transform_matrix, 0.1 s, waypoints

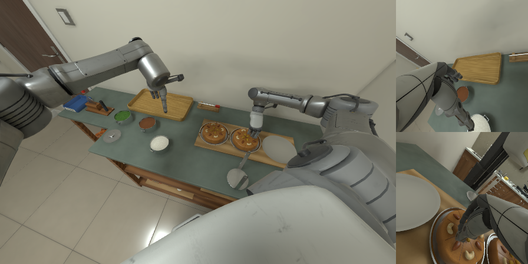R 403 -553 870, -1 1 -100, -73 68 1, 0, tips 19 43 121, 20 59 122, 7 47 73, -11 44 65. L 663 -122 1090, 0 0 -100, -100 0 0, 104, tips 9 10 133, 25 -112 135, 7 -113 135, -11 -113 131. Base. Camera 124 -39 1504, 56 -29 -78, -46 -89 0
right matrix: -0.678 -0.735 -0.014 0.403 -0.735 0.678 0.006 -0.553 0.005 0.014 -1.000 0.870; gripper: 0.000; thumb: 0.019 0.043 0.121; index: 0.020 0.059 0.122; middle: 0.007 0.047 0.073; ring: -0.011 0.044 0.065
left matrix: 0.000 -1.000 -0.002 0.663 -1.000 0.000 0.002 -0.122 -0.002 0.002 -1.000 1.090; gripper: 0.104; thumb: 0.009 0.010 0.133; index: 0.025 -0.112 0.135; middle: 0.007 -0.113 0.135; ring: -0.011 -0.113 0.131
base: 0.000 0.000 0.000

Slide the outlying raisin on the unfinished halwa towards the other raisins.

right matrix: -0.679 -0.734 -0.015 0.404 -0.734 0.679 0.008 -0.552 0.004 0.016 -1.000 0.875; thumb: 0.018 0.045 0.121; middle: 0.007 0.047 0.072; ring: -0.011 0.044 0.064
left matrix: 0.000 -1.000 -0.001 0.663 -1.000 0.000 0.001 -0.121 -0.001 0.001 -1.000 1.091
